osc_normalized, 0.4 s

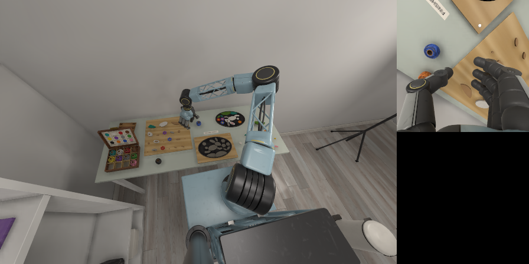R 671 133 104, 0 1 -100, -64 77 1, 44, tips 0 -35 176, 30 32 178, 0 33 178, -30 33 178. Base. Head -12 57. Camera 8 189 988, 53 -11 -84, -20 -98 0

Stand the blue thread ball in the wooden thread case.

[0.216, -0.452, -0.019, 0.000, 0.000, 0.000, 0.42, 0.000, 0.000, 0.000, 0.000, 0.000, 0.000, 0.000, 0.000, 0.000, 0.000, 0.000, 0.000, 0.000, 0.000, 0.000, 0.000, 0.000]
